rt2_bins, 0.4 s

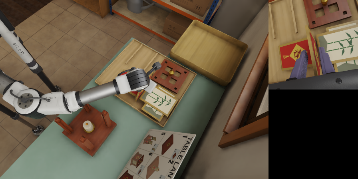R 694 539 153, -22 45 -86, 95 29 -8, 25. Base. Camera 960 225 875, -33 31 -89, 62 78 4

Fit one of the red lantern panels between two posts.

0 128 128 128 128 128 128 254 128 128 128
